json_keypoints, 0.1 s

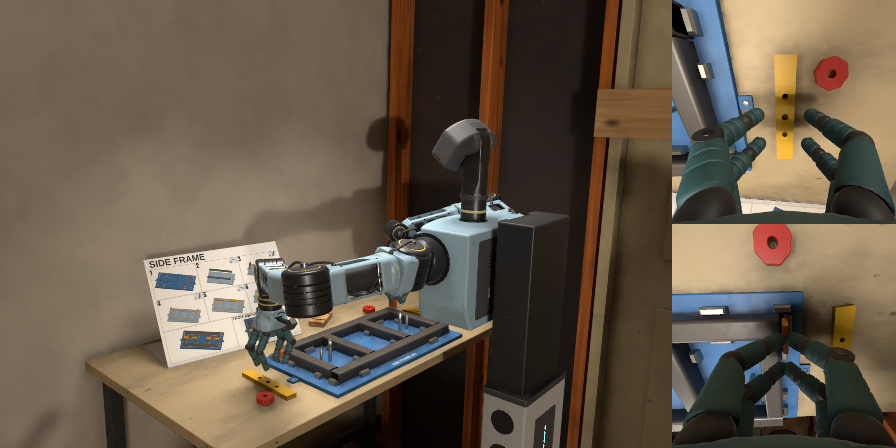R 441 -217 928, -3 -4 -100, -2 -100 4, 0, tips 18 -6 130, 19 10 131, -19 6 130, -19 -4 130. L 372 374 925, 0 0 -100, 5 100 0, 41, tips 18 29 131, 19 -28 131, -19 -29 131, -19 28 131. Base. Camera -682 1265 1531, 67 -71 -19, -73 -69 1
{"right": {"points": [444.2, -212.9, 1047.8, 441.0, -207.1, 927.6, 440.7, -227.1, 928.3], "thumb": [18.4, -5.8, 130.1], "index": [18.6, 9.6, 130.8], "middle": [-18.6, 5.6, 129.9], "ring": [-18.6, -3.8, 130.4]}, "left": {"points": [372.5, 373.8, 1044.7, 373.7, 404.2, 924.8, 370.9, 343.5, 924.7], "thumb": [18.5, 28.6, 131.3], "index": [18.6, -28.4, 131.4], "middle": [-18.6, -28.6, 131.5], "ring": [-18.6, 28.1, 131.3]}, "base": [0.0, 0.0, 0.000]}

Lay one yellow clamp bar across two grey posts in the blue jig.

{"right": {"points": [443.8, -211.9, 1042.4, 440.7, -206.0, 922.2, 440.4, -226.0, 922.9], "thumb": [18.4, 16.3, 117.1], "index": [18.6, -26.4, 104.9], "middle": [-18.6, -25.6, 106.6], "ring": [-18.6, 28.3, 105.1]}, "left": {"points": [372.3, 373.6, 1044.9, 373.5, 403.9, 924.9, 370.7, 343.3, 924.9], "thumb": [18.5, 28.0, 131.5], "index": [18.6, -28.5, 131.4], "middle": [-18.6, -28.7, 131.4], "ring": [-18.6, 28.2, 131.2]}, "base": [0.0, -0.1, 0.000]}
